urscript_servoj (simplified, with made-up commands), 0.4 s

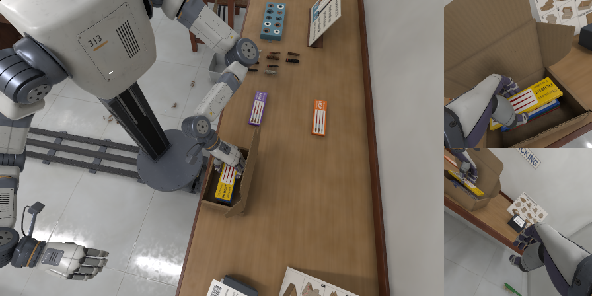R joints -28 36 43 112 87 -66 -47, 389 -455 974, 30 16 -94, 84 43 34, 21, tips 15 29 124, 21 64 126, 4 64 126, -13 65 122, -27 67 109. L joints 53 18 -85 102 13 -91 108, 519 -14 901, 13 -17 -98, -92 -38 -6, 50, tips 15 -17 124, 21 -81 125, 4 -82 125, -13 -82 122, -27 -78 109. Torso joints 783. Base. Camera 682 -225 1676, -28 32 -90, 79 61 -3
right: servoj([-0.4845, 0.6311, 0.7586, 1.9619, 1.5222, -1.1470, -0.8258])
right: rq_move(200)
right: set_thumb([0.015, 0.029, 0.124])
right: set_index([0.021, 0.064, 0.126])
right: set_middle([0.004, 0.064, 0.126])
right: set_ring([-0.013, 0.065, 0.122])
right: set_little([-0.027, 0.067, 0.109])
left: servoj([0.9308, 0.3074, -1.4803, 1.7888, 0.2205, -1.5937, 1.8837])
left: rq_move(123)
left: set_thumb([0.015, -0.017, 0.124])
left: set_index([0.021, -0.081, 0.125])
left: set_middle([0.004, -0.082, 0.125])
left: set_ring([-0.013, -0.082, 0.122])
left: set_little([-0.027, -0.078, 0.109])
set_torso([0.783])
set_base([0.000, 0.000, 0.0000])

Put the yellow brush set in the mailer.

right: set_middle([0.004, 0.065, 0.126])
right: set_ring([-0.012, 0.064, 0.122])
left: servoj([0.8927, 0.3052, -1.4989, 1.7249, 0.1787, -1.5250, 1.8941])
left: rq_move(163)
left: set_thumb([0.016, -0.031, 0.122])
left: set_index([0.021, -0.073, 0.125])
left: set_middle([0.004, -0.079, 0.125])
left: set_ring([-0.012, -0.079, 0.121])
left: set_little([-0.027, -0.078, 0.110])
